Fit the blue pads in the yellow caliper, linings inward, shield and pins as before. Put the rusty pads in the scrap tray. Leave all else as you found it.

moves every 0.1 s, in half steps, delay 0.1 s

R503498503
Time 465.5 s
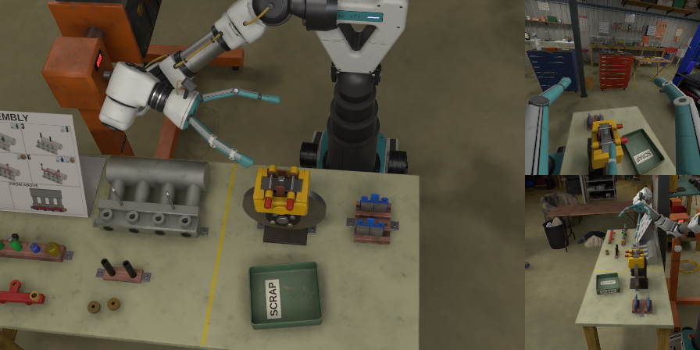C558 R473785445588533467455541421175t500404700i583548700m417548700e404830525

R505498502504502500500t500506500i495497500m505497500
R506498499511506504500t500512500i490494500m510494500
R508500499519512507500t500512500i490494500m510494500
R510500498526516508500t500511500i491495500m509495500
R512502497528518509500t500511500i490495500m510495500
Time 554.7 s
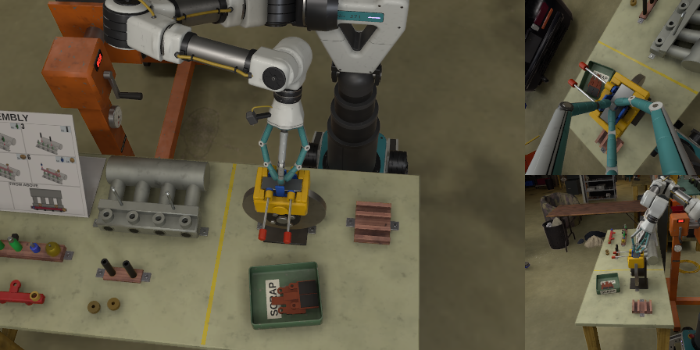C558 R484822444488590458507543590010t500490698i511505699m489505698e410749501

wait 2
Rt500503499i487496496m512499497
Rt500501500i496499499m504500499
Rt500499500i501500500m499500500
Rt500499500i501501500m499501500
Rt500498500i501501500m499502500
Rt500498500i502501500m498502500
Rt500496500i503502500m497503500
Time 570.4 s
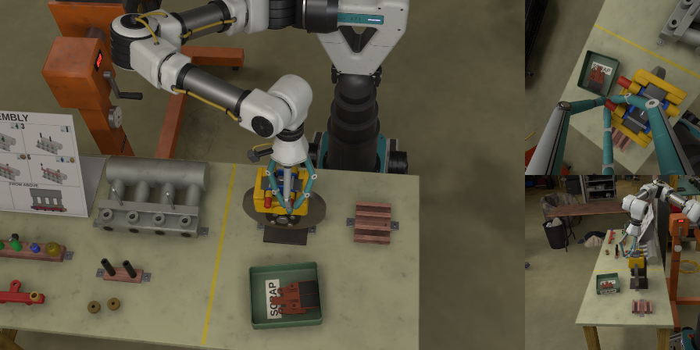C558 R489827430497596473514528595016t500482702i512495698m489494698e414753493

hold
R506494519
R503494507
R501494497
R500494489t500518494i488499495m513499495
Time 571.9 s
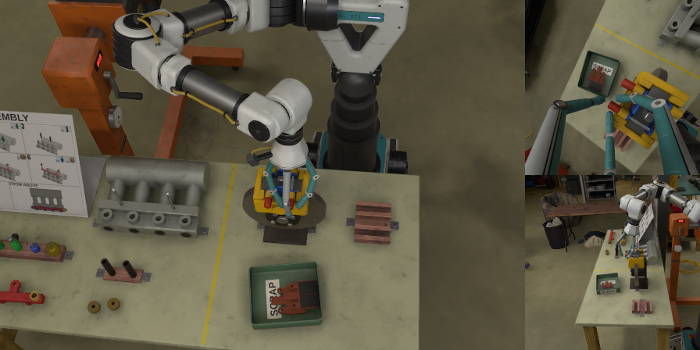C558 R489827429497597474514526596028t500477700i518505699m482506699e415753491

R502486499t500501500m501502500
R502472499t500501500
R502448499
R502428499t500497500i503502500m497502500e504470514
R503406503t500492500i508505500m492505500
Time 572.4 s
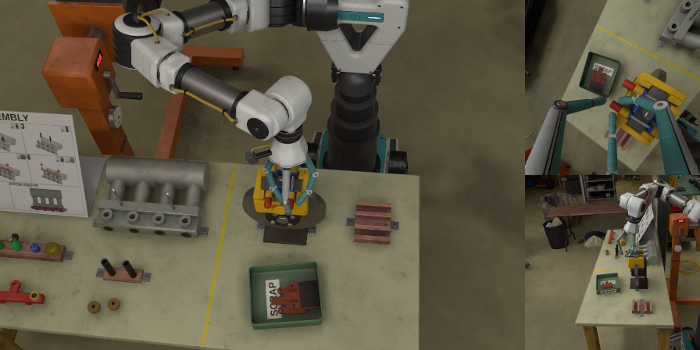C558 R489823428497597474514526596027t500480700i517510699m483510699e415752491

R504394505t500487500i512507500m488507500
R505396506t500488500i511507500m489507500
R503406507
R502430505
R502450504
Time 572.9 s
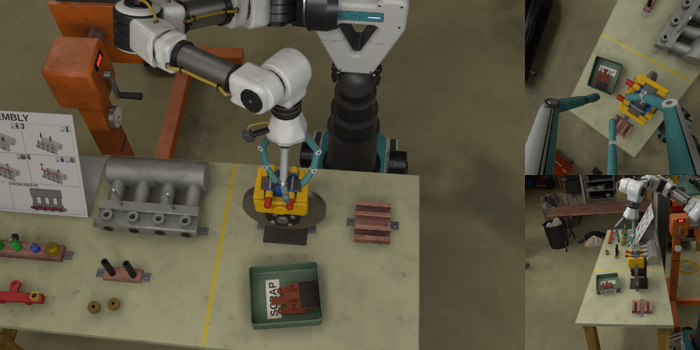C558 R489803429497597474514526596058t500465700i531518699m469518699e417744494

R503472503
hold
hold
hold
hold
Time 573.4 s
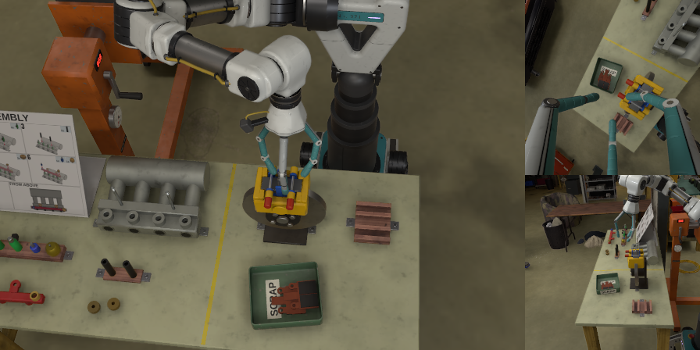C558 R489797429497597475514526596060t500464700i531518699m468518699e418742494

hold
hold
hold
hold
hold
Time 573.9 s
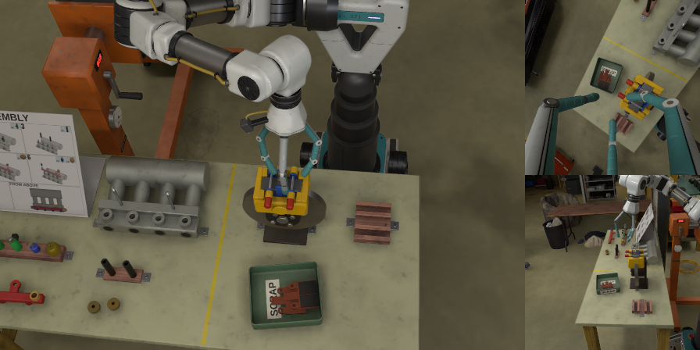C558 R489797429497597474514526596060t500464700i531518699m468518699e418742494

hold
hold
hold
hold
hold
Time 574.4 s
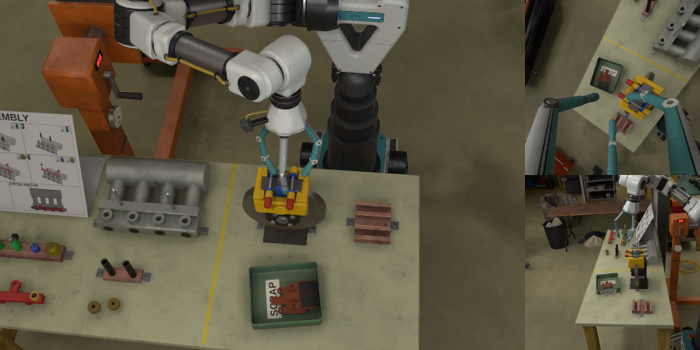C558 R489797429497597474514526596060t500464700i531518699m468518699e418742494

done
